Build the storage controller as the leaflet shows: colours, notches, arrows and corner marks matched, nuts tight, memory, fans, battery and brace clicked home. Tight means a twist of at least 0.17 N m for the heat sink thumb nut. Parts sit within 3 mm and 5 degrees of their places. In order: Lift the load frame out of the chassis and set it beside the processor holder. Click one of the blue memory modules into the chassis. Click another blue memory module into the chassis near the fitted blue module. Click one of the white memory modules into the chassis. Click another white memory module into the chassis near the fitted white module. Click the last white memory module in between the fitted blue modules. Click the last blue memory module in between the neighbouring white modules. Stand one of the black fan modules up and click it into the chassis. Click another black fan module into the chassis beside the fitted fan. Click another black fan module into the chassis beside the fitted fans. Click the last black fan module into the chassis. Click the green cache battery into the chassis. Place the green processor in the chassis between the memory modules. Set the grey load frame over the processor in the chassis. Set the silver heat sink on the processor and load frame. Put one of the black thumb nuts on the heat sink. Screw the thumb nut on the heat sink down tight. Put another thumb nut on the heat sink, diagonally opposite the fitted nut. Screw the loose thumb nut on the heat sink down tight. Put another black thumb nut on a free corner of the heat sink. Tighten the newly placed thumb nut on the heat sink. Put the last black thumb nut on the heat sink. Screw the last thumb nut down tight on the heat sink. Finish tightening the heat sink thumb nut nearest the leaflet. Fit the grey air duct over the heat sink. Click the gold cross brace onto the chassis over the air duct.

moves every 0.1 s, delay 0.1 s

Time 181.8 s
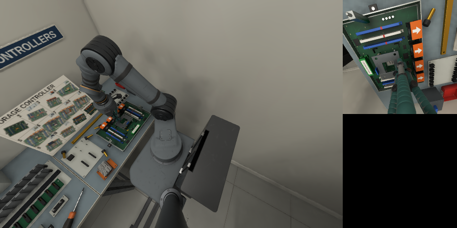C560 R411674341500600500400500499005e448556332

hold
hold
R500499500
hold
hold
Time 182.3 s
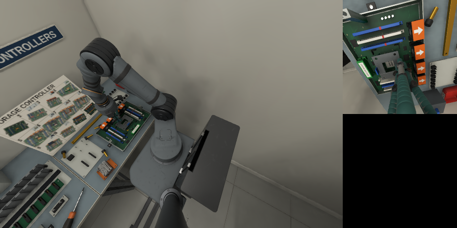C560 R411675341500600500400500499005e447556332

R500500500
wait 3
R500503500500499500500
R500506500
R500507500
